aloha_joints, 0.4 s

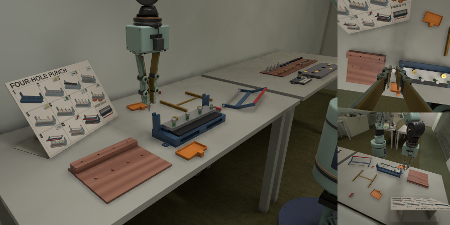R joints 43 37 92 1 50 47, 635 -562 176, 2 -1 -100, -100 0 -2, 15. Torso joints 37. Base. Camera 1211 103 486, -66 -65 -39, -70 71 0
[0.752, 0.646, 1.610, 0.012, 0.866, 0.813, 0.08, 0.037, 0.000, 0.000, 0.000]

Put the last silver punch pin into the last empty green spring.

[0.840, 0.534, 1.835, 0.003, 0.775, 0.731, 0.06, 0.037, 0.000, 0.000, 0.000]
